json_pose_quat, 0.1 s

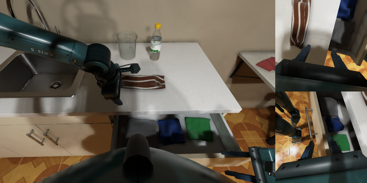R 222 -301 921, 34 55 -76, 91 1 41, 49. L 446 70 1016, 29 -15 -95, -96 1 -29, 70. Base. Head 0 48. Camera 108 0 1403, 67 0 -74, 0 -100 0
{"right": {"position": [0.222, -0.301, 0.921], "rotation": [0.056, -0.617, -0.707, -0.341], "gripper": 0.049}, "left": {"position": [0.446, 0.070, 1.016], "rotation": [0.053, -0.687, 0.708, -0.154], "gripper": 0.070}, "base": [0.000, 0.000, 0.000], "head": [0.002, 0.838]}

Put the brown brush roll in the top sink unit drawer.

{"right": {"position": [0.265, -0.302, 0.936], "rotation": [0.081, -0.636, -0.704, -0.306], "gripper": 0.055}, "left": {"position": [0.462, 0.076, 1.015], "rotation": [0.046, -0.689, 0.709, -0.142]}, "head": [0.002, 0.836]}
